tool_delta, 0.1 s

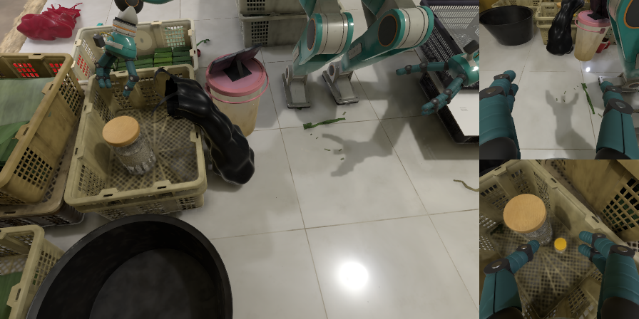R -363 527 581, -31 76 -57, -88 -1 47, 61, tips 0 -40 145, 12 38 146, -12 38 146. L 459 486 524, -86 50 -9, -9 3 100, 126, tips 0 75 145, 12 -74 147, -12 -74 147. Camera 800, -1 85 53, 100 1 0

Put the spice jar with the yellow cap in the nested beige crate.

R523500466501500500501t500500500i500501500m500500500
